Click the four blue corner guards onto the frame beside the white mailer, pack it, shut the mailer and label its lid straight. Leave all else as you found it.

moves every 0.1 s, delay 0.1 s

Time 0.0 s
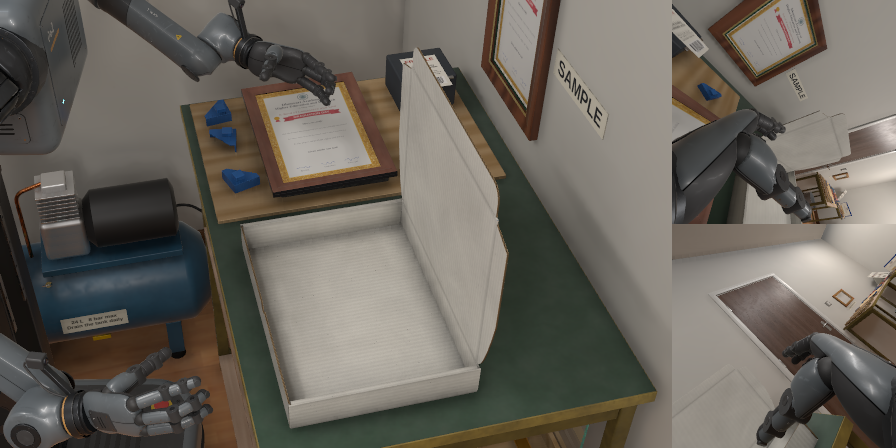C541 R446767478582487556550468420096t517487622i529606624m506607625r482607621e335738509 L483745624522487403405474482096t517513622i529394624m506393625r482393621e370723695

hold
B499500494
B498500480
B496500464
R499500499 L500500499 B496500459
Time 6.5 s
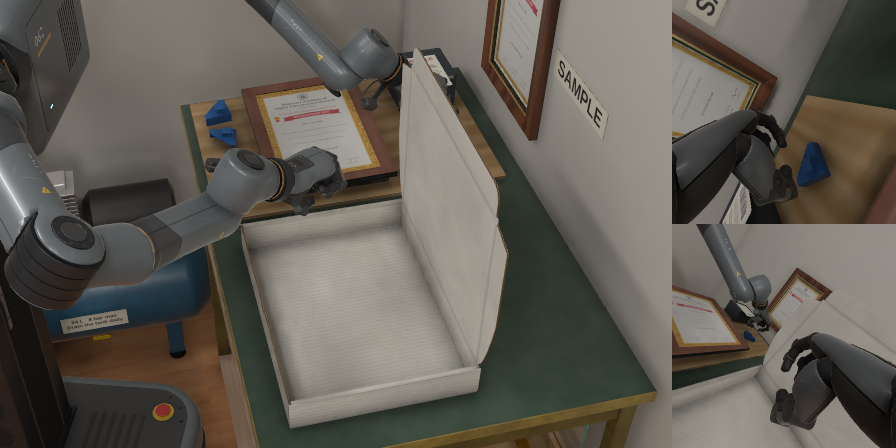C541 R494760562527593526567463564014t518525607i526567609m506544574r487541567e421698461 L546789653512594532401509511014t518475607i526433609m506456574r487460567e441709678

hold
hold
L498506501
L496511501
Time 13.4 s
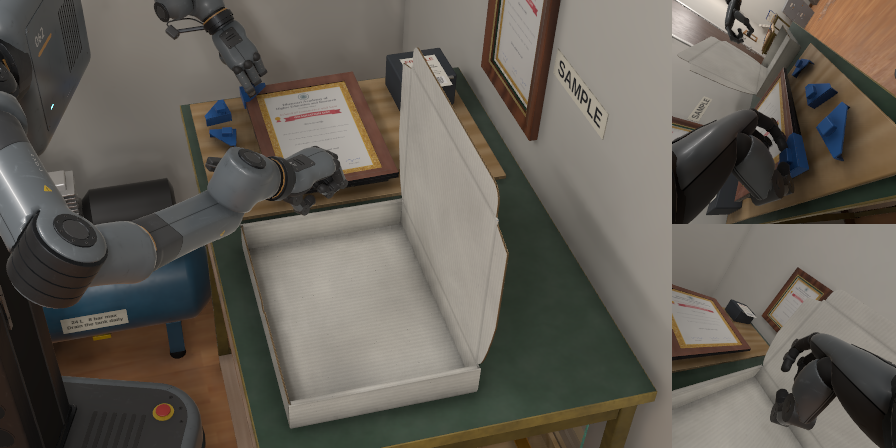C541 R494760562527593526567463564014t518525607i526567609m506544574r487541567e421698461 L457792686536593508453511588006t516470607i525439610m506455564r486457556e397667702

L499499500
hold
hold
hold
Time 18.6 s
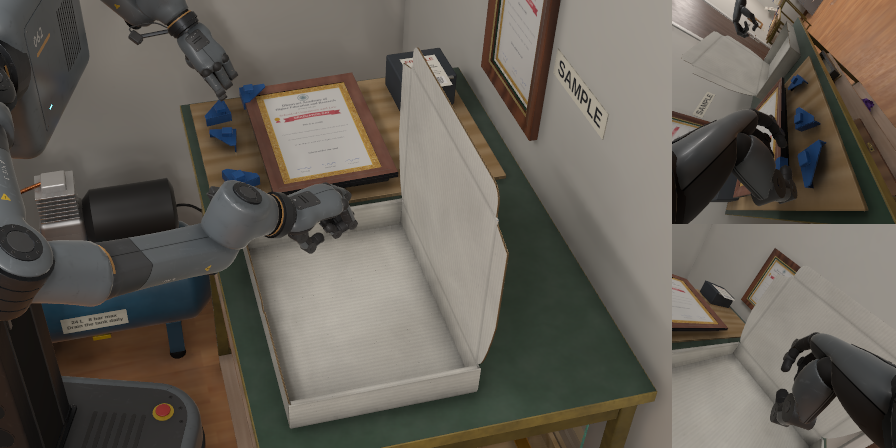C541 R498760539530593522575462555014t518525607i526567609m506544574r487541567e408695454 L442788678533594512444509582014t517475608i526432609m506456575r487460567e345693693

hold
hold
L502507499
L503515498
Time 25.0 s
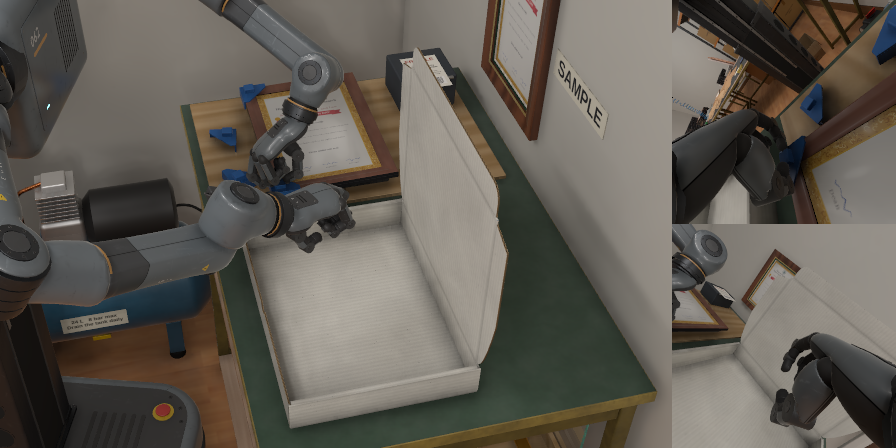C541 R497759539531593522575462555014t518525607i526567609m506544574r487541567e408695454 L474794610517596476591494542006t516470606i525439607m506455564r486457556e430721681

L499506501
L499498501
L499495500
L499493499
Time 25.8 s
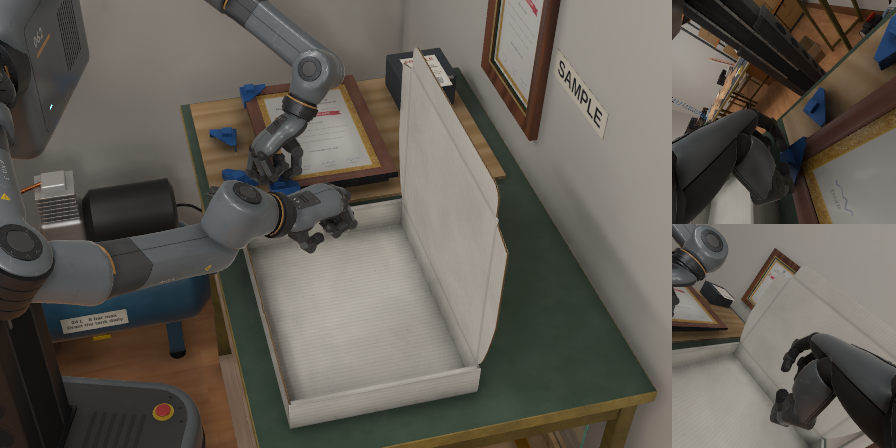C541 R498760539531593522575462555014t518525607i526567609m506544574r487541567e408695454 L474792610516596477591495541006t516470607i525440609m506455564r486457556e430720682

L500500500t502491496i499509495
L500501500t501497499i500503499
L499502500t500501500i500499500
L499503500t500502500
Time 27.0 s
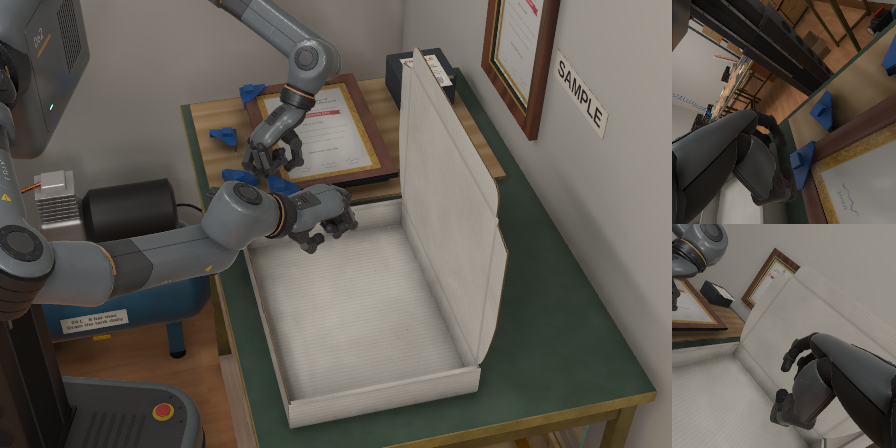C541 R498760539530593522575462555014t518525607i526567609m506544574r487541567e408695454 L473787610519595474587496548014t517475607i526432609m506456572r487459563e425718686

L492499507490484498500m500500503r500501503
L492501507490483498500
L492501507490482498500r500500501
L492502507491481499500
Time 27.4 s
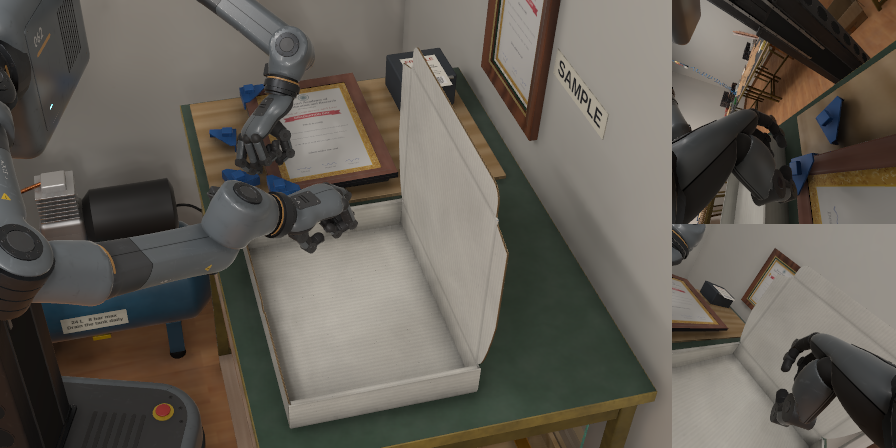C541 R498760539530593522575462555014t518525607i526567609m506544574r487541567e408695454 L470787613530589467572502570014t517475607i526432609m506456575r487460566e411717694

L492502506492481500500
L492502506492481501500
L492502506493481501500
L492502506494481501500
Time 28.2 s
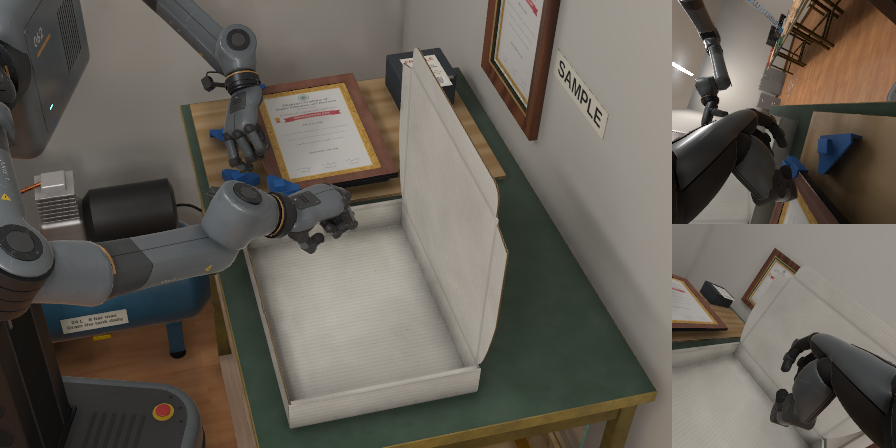C541 R498760539530593522575462555014t518525607i526567609m506544574r487541567e408695454 L464788618545585473519520596014t517475607i526432609m506456575r487460567e385715699

L493501504497480504500
L493501504498480504500
L494501504499480504500
L494501504500480504500
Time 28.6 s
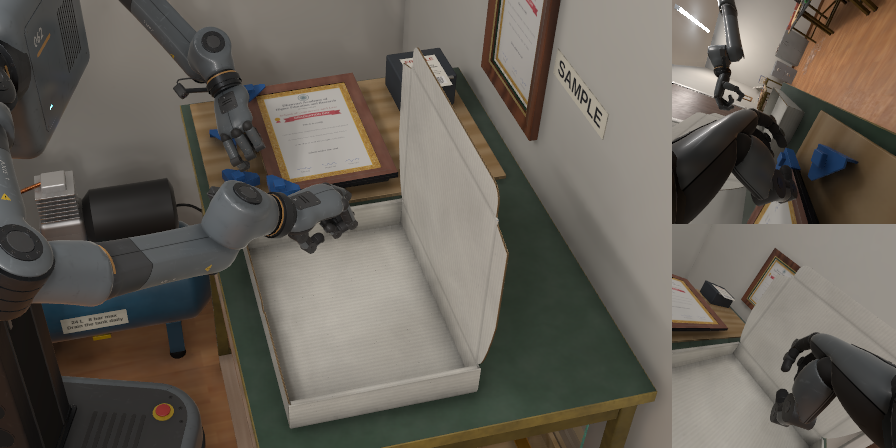C541 R498760539530593522575462555014t518525607i526567609m506544574r487541567e408695454 L461788621545588485487523596014t517475607i526432609m506456575r487460567e377712700

L494501503501480504500
L494500502501480505500
L495500502502481505500
L496500504502481505500
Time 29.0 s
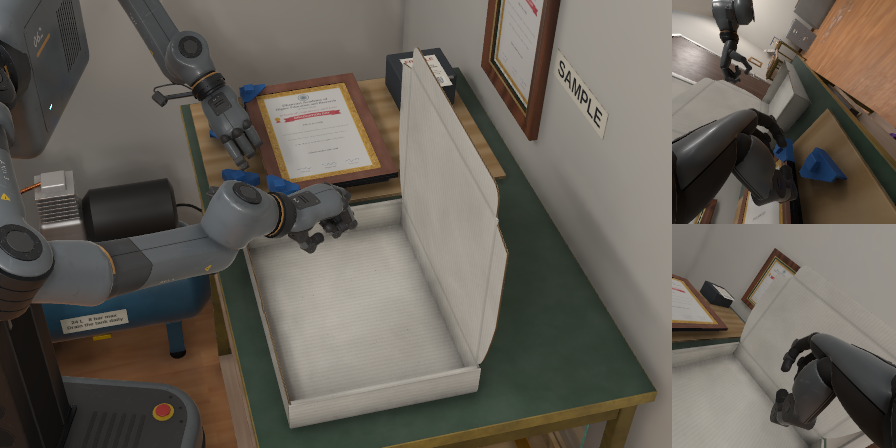C541 R498760539531593522575462555014t518525607i526567609m506544574r487541567e408695454 L458788622541591500457519588014t517475607i526432609m506456575r487460567e384702703

L496500505503481505500
L495501504504483506500
L496501503504487504500
L497500502503492503500
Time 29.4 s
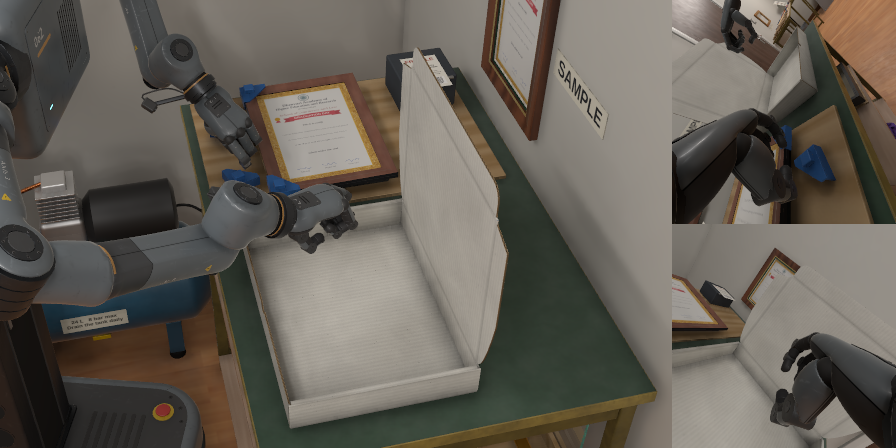C541 R498760539531593522575462555014t518525607i526567609m506544574r487541567e408695454 L456789625532594514435511575014t517475607i526432609m506456575r487460567e391699704

L499500501501496501500
hold
L500500500500500500500
hold
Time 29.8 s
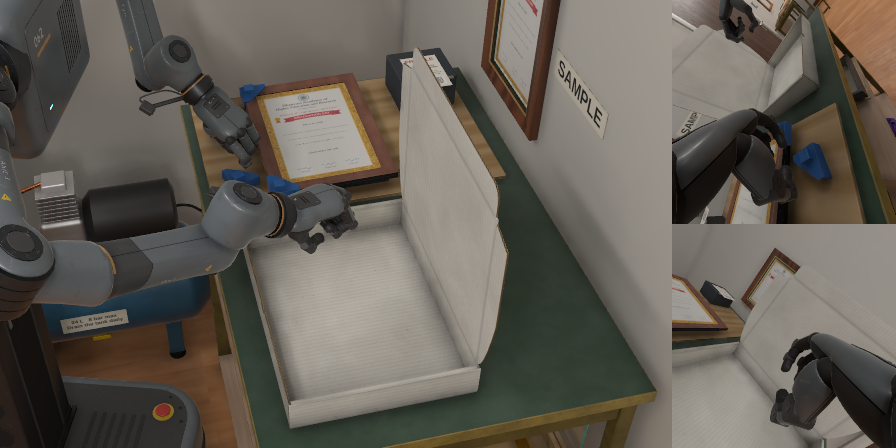C541 R498760539530593522575462555014t518525607i526567609m506544574r487541567e408695454 L455789625530594516432509573014t517475607i526432609m506456575r487460567e391700704

hold
L500507497
L500514495
L499517496e501518494
L499517497501500500500
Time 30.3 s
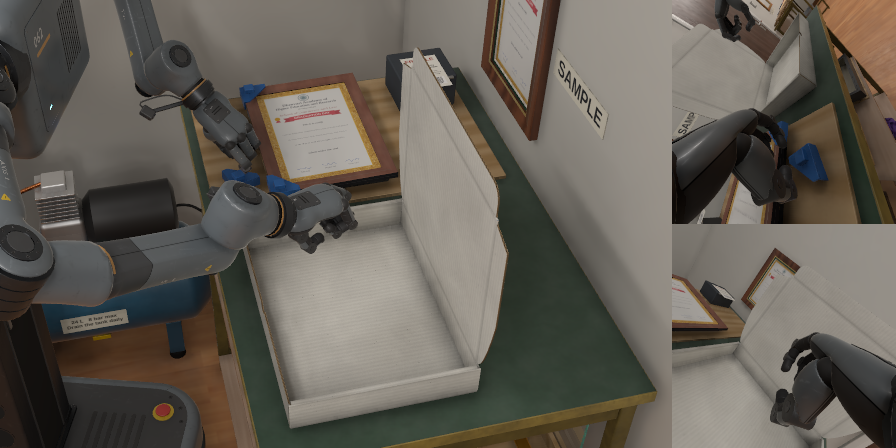C541 R498760539530593522575462555014t518525607i526567609m506544574r487541567e408695454 L455793624530594516432509573014t517475607i526432609m506456575r487460567e391705702

L500514499
L500509500
hold
hold
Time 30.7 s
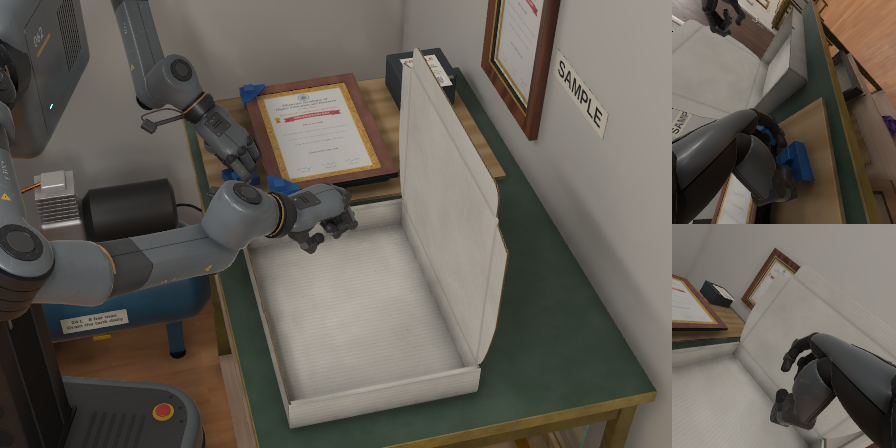C541 R498760539530593522575462555014t518525607i526567609m506544574r487541567e408695454 L455798623530594517432509573014t517475607i526432609m506456575r487460567e390709701

Lt501497500i500503500
L500500500t500495500i499505500
Li499505500
Lt500497500i500505500
Li499505500
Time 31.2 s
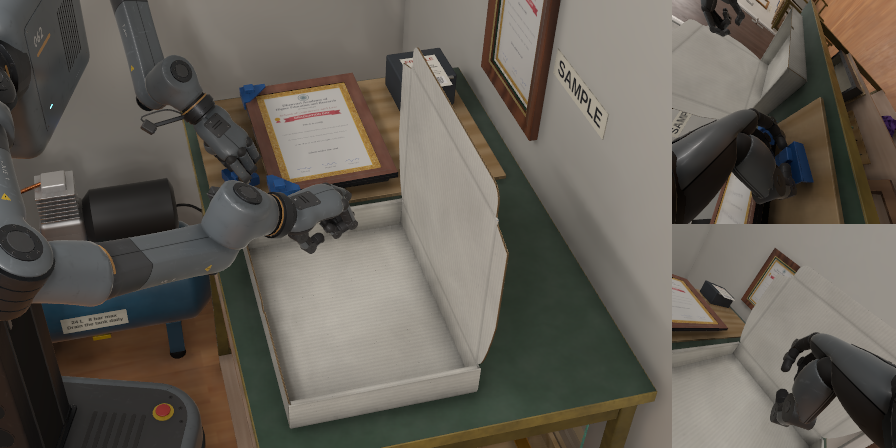C541 R498760539530593522575462555014t518525607i526567609m506544574r487541567e408695454 L455798623530594517432509573008t517471607i525437609m506456575r487460567e390709701

Lt500502500i500502499
Lt501498498i500504497m500500498r500500498
Lt501493497i499506496m500500497r500500497
L500499500t501492497i499507496
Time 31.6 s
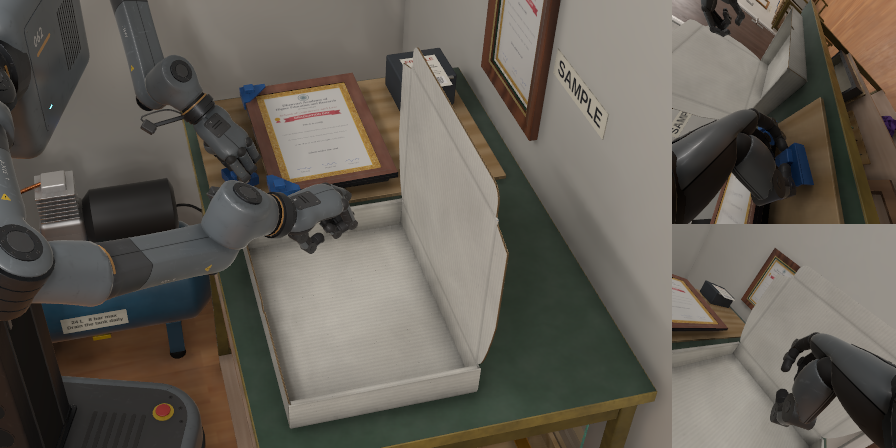C541 R498760539531593522575462555014t518525607i526567609m506544574r487541567e408695454 L455798623530594517432509573007t517472607i525440608m506456574r487459565e390709701

L500494500t501491497i499508496m500500497r500500497
L501488500i499509496m500500497r500500497
L504481500500499499500m500500497
L509475500500497499500m500500497r500500497
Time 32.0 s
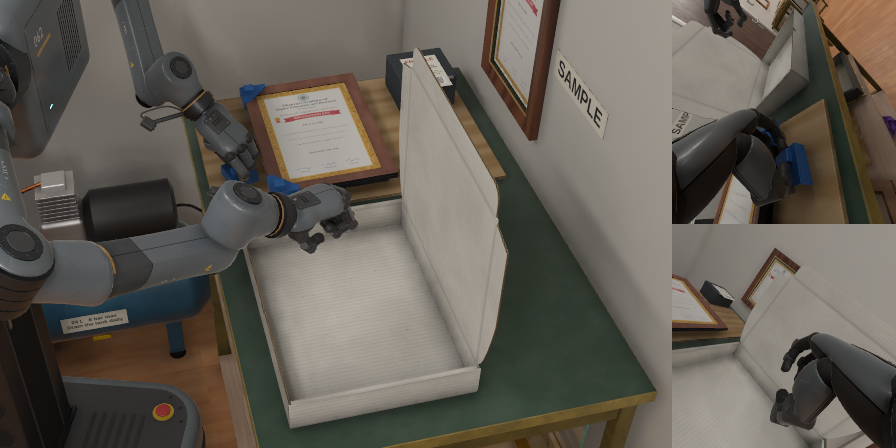C541 R498760539531593522575462555014t518525607i526567609m506544574r487541567e408695454 L456795623530594517432509573006t517470607i525440609m506456570r487459562e391705702

L521474502500493499500m500500497
L533477504500489498500
L542480504501486497500m500500497r500499498
L547481504501484497500e522517492
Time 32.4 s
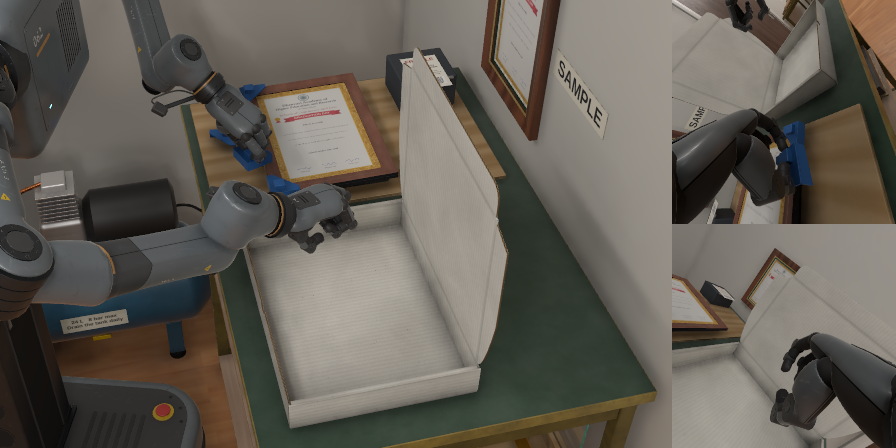C541 R498760539531593522575462555014t518525607i526567609m506544574r487541567e408695454 L467784625530593521424510564006t517470607i525440609m506456567r487459559e396705702

L548483504500482497500e524521489
L547485503500481497500m500499498r500499498e525524486
L545487502500482497500
L544488502499482497500
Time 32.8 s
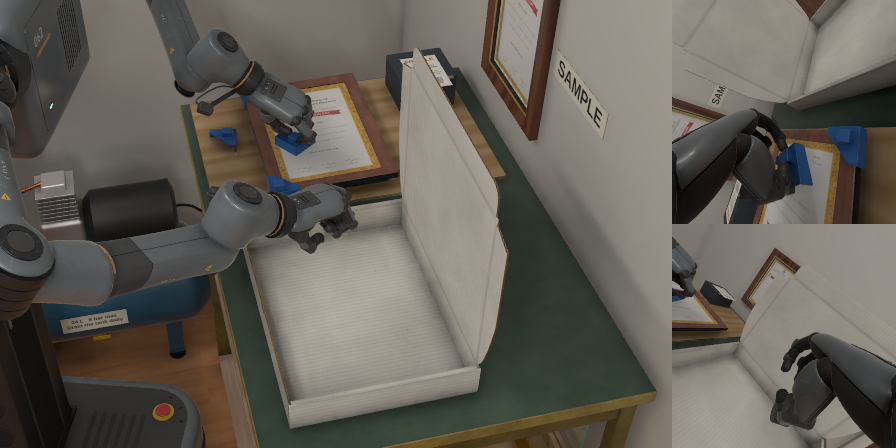C541 R498760539531593522575462555014t518525607i526567609m506544574r487541567e408695454 L488777627527592529410513541006t517470607i525440609m506455564r487458557e407715696

L542491502499481498500
L539493501499482499500
L537495500499482499500e528518475
L534498500498482499500e528515473
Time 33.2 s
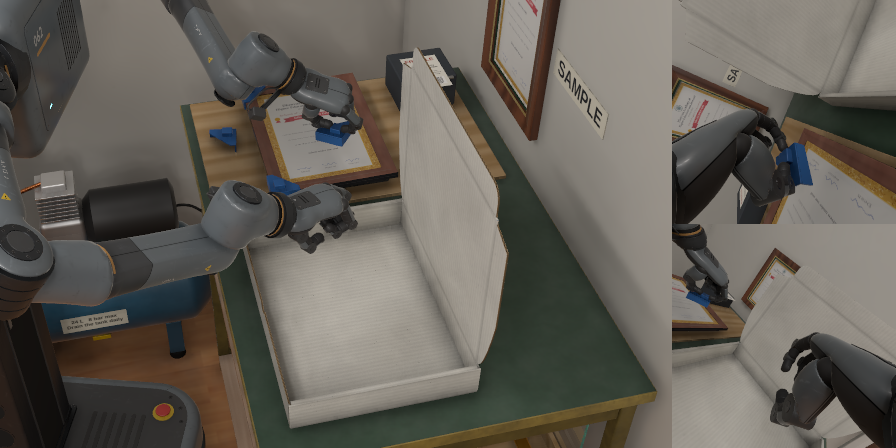C541 R498760539531593522575462555014t518525607i526567609m506544574r487541567e408695454 L506773628520592534402516514006t517470607i525440609m506455563r486458556e420725686

L531501499498482500500e526514471
L529503498498482501500e525513469
L525506496498482501500e524511468
L522510495499482502500
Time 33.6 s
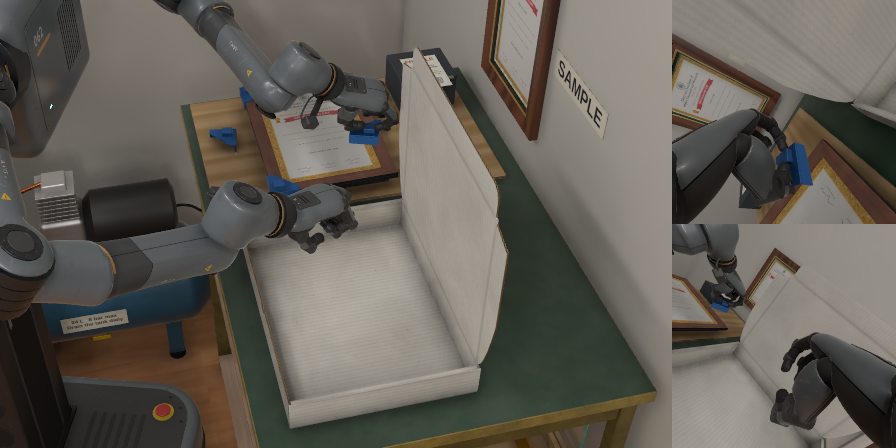C541 R498760539531593522575462555014t518525607i526567609m506544574r487541567e408695454 L519774627509593535402514486006t517470607i525440609m506455563r486458556e431730672

L517514495499483502500
L512516494499485502500
L506514495499489502500
L502510496500493502500
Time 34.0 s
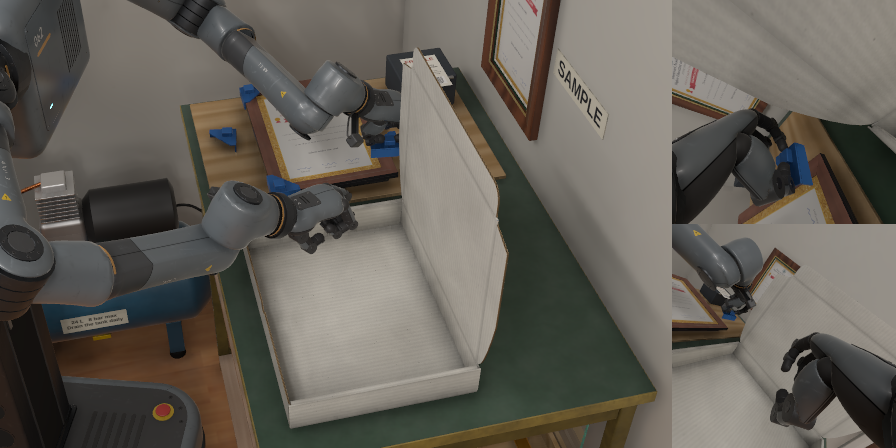C541 R498760539530593522575462555014t518525607i526567609m506544574r487541567e408695454 L526781625496594534408510462006t517470607i525440609m506455563r486458556e438733659

L501505498500496501500
hold
hold
hold
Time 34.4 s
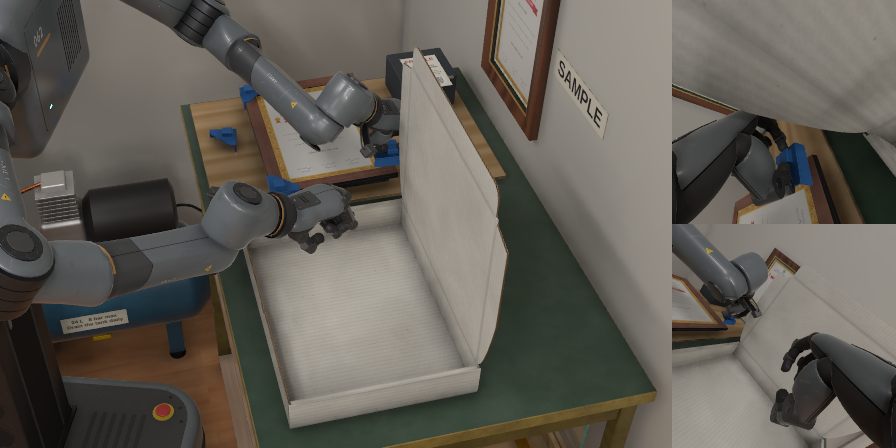C541 R498760539531593522575462555014t518525607i526567609m506544574r487541567e408695454 L526783624493594534410509457006t517470607i525440609m506455563r486458556e439733657

L499507499501500498500t502490496i499511494r500499500
L499513498502499497500
L499517498502498497500t502489496i499512494
L500517499
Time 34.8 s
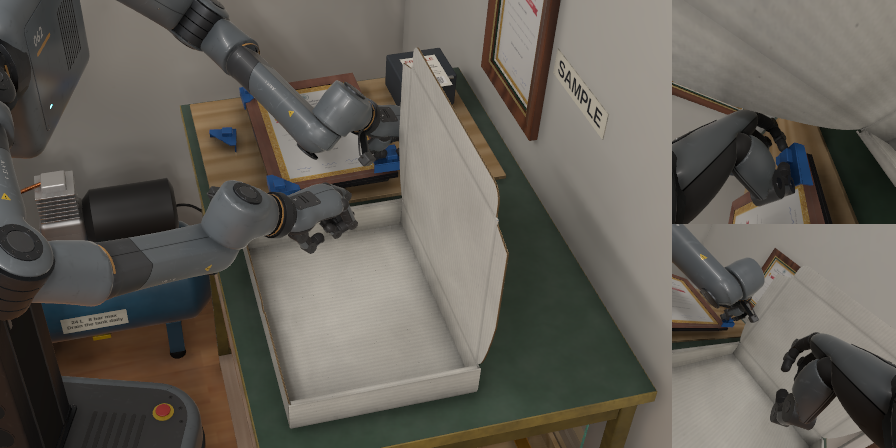C541 R498760539530593522575462555014t518525607i526567609m506544574r487541567e408695454 L526787623496593536411513456006t517470607i525440609m506455563r486457556e438735655

L498514501500500499500
L496508502500500499500i499512493
L496507503
L498508501
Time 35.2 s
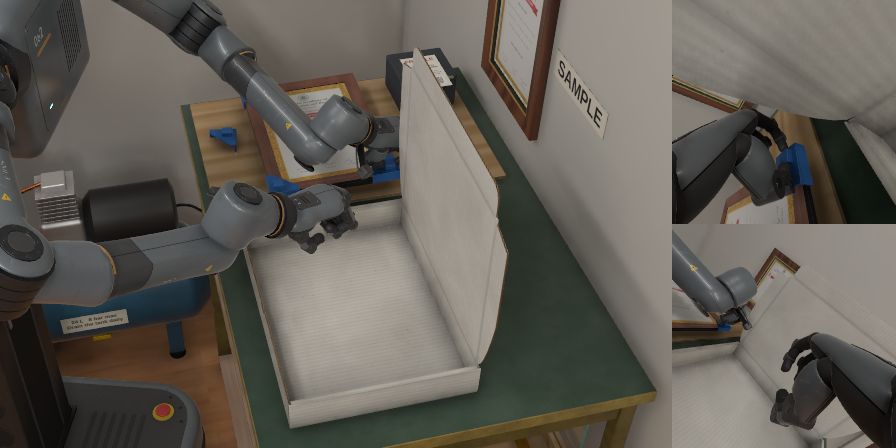C541 R498760539530593522575462555014t518525607i526567609m506544574r487541567e408695454 L525792624497593536411514456006t517470607i525440609m506455563r486457556e436736655

L499510500
L499512500
L499516500
L500519500
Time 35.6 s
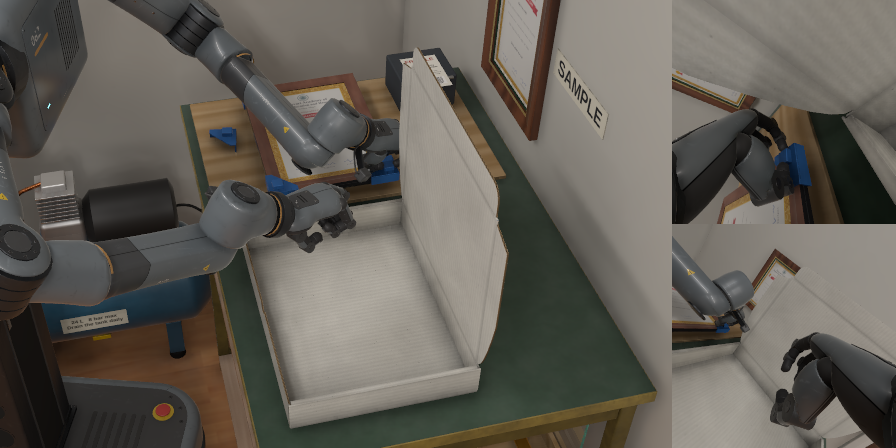C541 R497759539531593522575462555014t518525607i526567609m506544574r487541567e408695454 L525793624498593536412516455006t516470606i525439608m506455563r486457556e436737654

L500518499
L500514499e501500500
L501507499
L501500498
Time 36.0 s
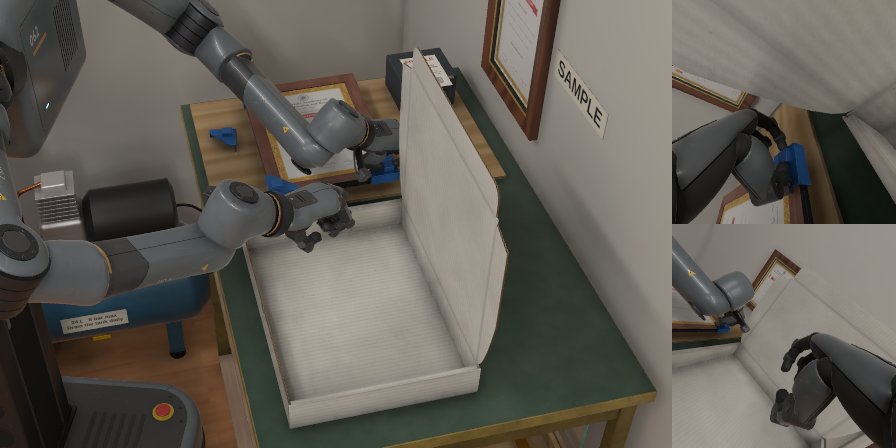C541 R497760539531593522575462555014t518525607i526567609m506544574r487541567e408695454 L525793624498594535412515455006t516470606i525439608m506455563r486457556e437736655

L501496498
L501494499
L500494500
hold
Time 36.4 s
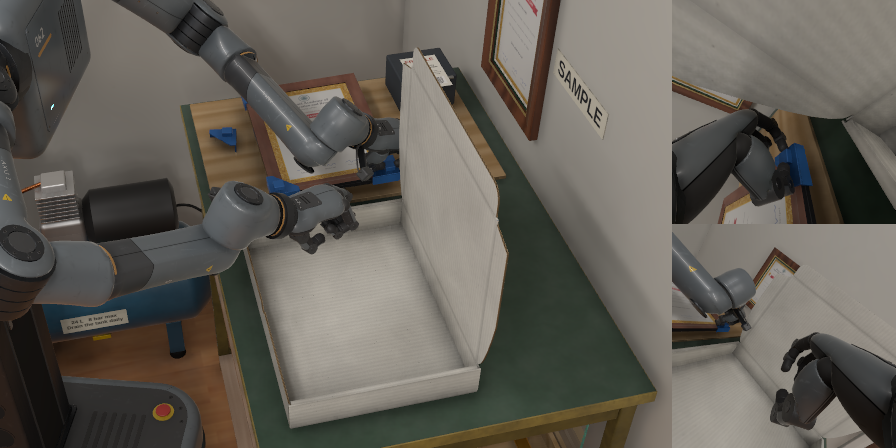C541 R498760539530593522575462555014t518525607i526567609m506544574r487541567e408695454 L525792623497593536411514456006t516470607i525440609m506455563r486457556e437736655

R500500501
L500499501
L500500501t502491497i499509496
Lt501497499i500503499
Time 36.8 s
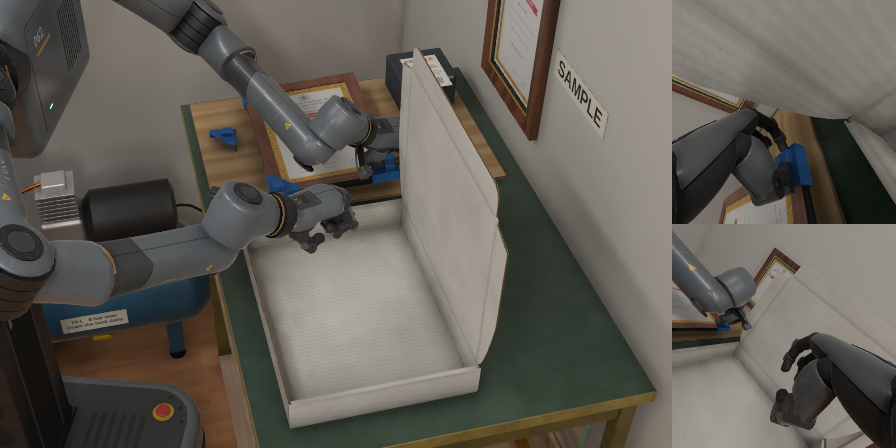C541 R498760539530593522575463555014t518525607i526567609m506544574r487541567e408695454 L525792624497593536411514456006t516470607i525440609m506455563r486457556e437736655

L499501500t500501500i500499500
L499502499t500502500
L500502499t500502500i500498500
R499500500 L500502500t500503500i500498500
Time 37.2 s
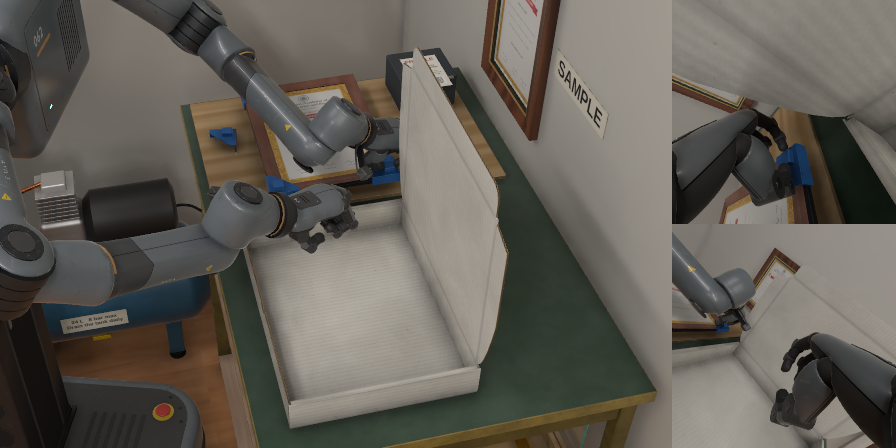C541 R498760539531593522575462555014t518525607i526567609m506544574r487541567e408695454 L525793624497593536411514456009t516472607i525438610m506455563r486457556e437736655

L500502499t500505500i501494499m500500502r500501502
L500497499t501504500m500501505r500501505
L499491500t501501500m500500506r500501505
L494486504499502501500t501499500m500500506r500501505
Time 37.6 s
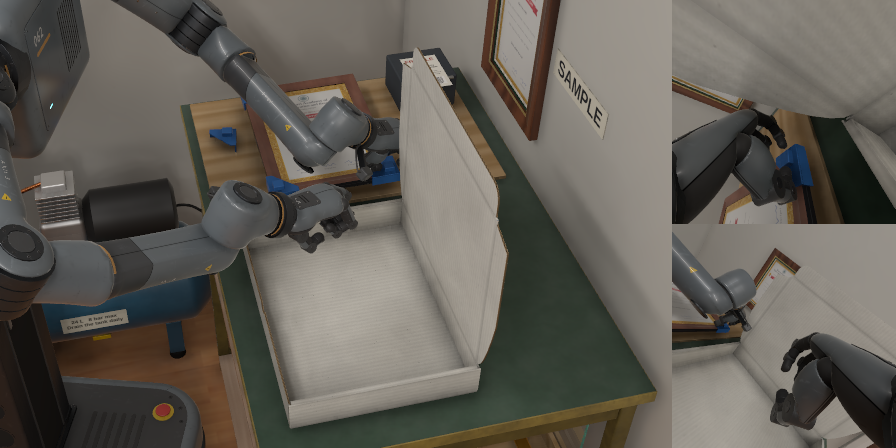C541 R498760539530593522575462555014t518525607i526567609m506544574r487541567e408695454 L525791624497593536411514456016t517477607i526433609m506456568r487458560e437736655

L486484508497503502500m500500506r500501505
L474488514494505503500m500501505r500501504
L462495519492508505500r500501503e469497543
L456500523491509505500r500501502e462493547
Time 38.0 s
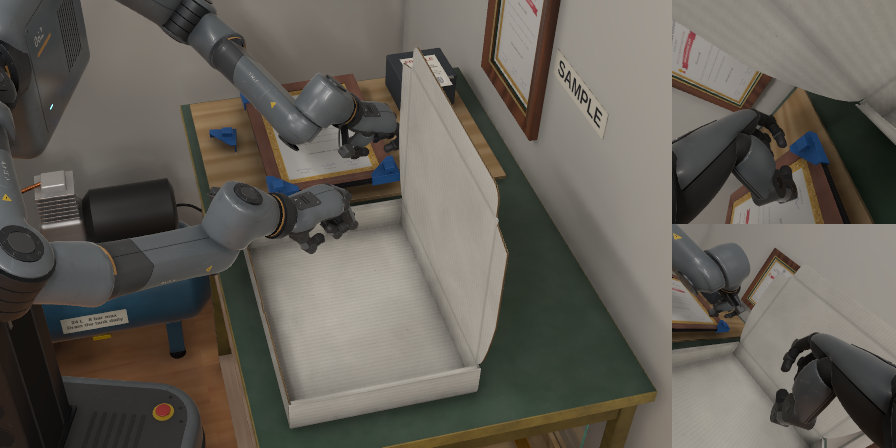C541 R498760539530593522575462555014t518525607i526567609m506544574r487541567e408695454 L514786629495596528407506463014t517475607i526432609m506456574r487459565e428735669

L453501524491508504500m500500501e456490544
L451502524492506503500e453487540
R500500499 L451502523494504501500e453482536
L452502523496503500500e455478532
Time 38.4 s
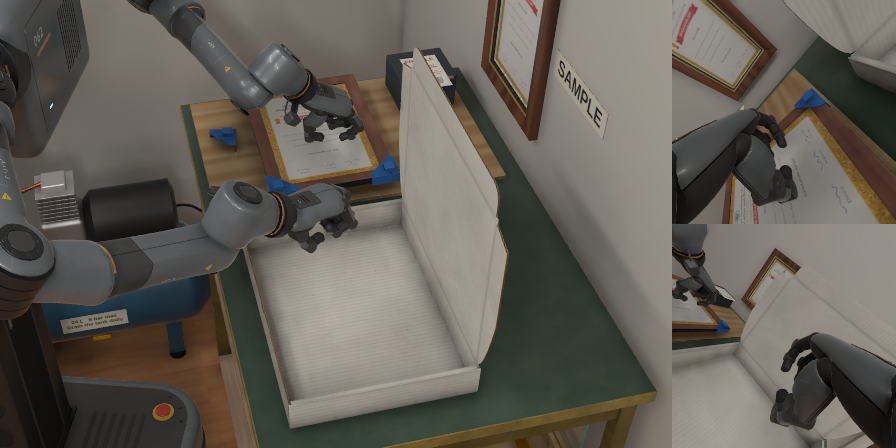C541 R498760539530593522575462555014t518525607i526567609m506544574r487541567e408695454 L492787639494598517404499472014t517475607i526432609m506456575r487460567e407729687

L452502523498502499500e456474528
L451503522500501498500e458472523
L451503522502500498500
L452503522505499498500
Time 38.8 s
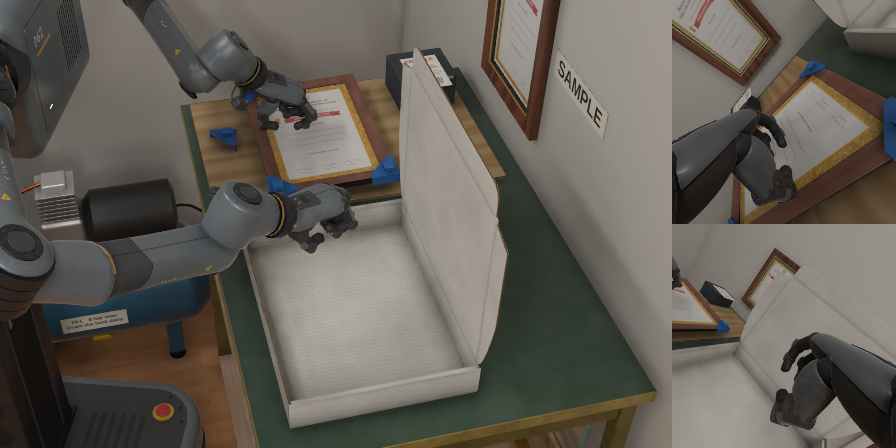C541 R498760539530593522575462555014t518525607i526567609m506544574r487541567e408695454 L471788649497599516404502474014t517475607i526432609m506456575r487460567e388717698

L452503521507499498500
L454503520509500499500e476473508
L457503519510500499500e482475506
L468503514509500499500e488485503
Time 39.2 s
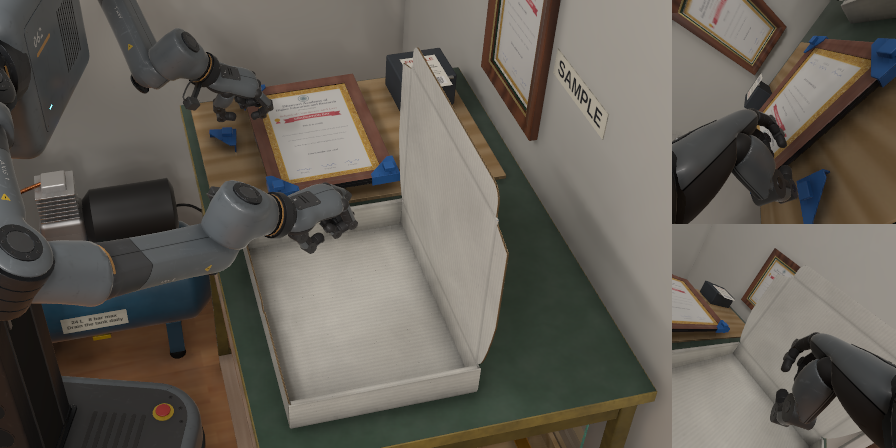C541 R498760539530593522575462555014t518525607i526567609m506544574r487541567e408695454 L451789658500596528404508474014t517475607i526432609m506456575r487460567e376705702

L479503509507500500500
L490501505
hold
hold
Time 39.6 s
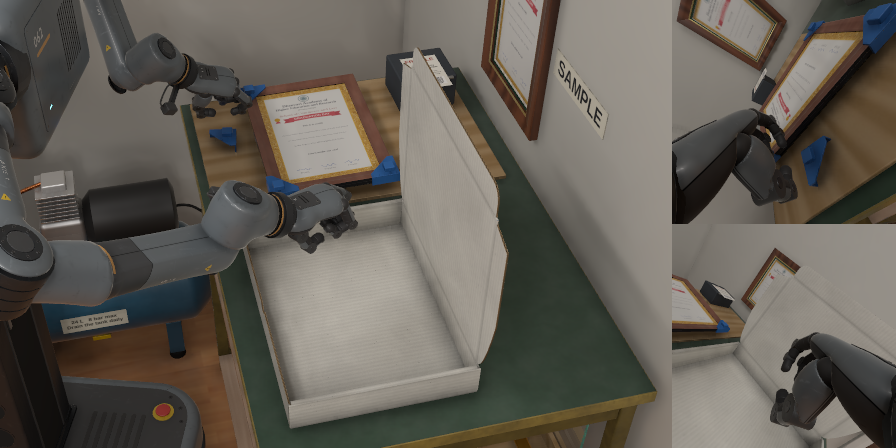C541 R498760539530593522575462555014t518525607i526567609m506544574r487541567e408695454 L445789660500594534404510475014t517475607i526432609m506456575r487460567e374703702

hold
L499507496
L499514492
L499516494
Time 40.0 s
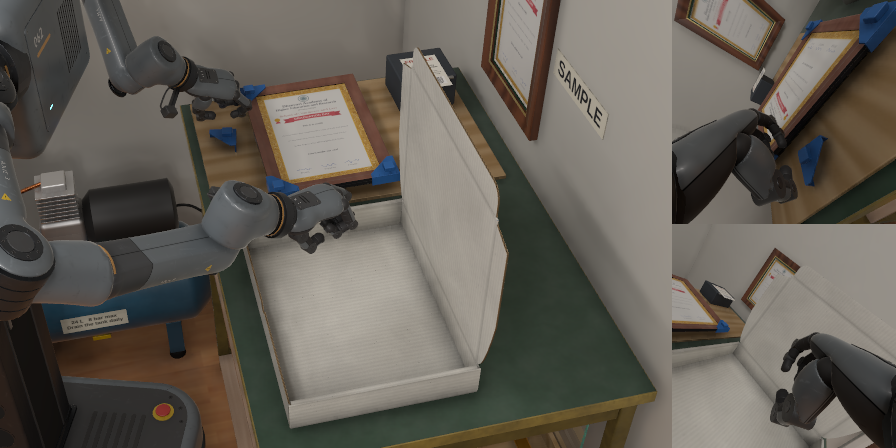C541 R498760539531593522575462555014t518525607i526567609m506544574r487541567e408695454 L445792659500594534404509475014t517475607i526432609m506456575r487460567e374707701

L499516497
L499513498
L500509499
hold
